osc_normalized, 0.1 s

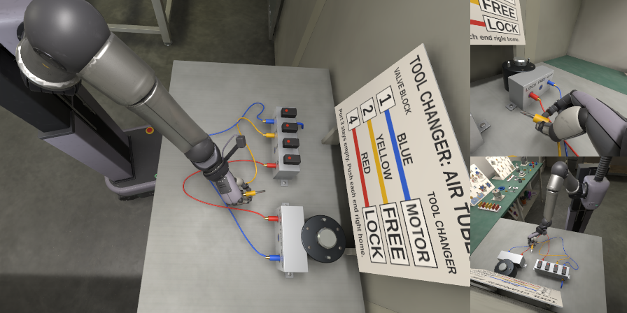R 442 -489 80, 59 -6 -80, -10 -99 -1, 1, tips 13 29 104, 13 50 105, 6 37 55, -8 30 54. Base. Camera 342 -598 705, 14 33 -93, 97 -25 5

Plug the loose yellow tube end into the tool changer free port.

[-0.040, -0.142, -0.014, -0.007, 0.013, -0.076, 1.00, 0.000, 0.000, 0.000, 0.000, 0.000, 0.000, 0.000, 0.000, 0.000, 0.000, 0.000, 0.000, 0.000, 0.000, 0.000]
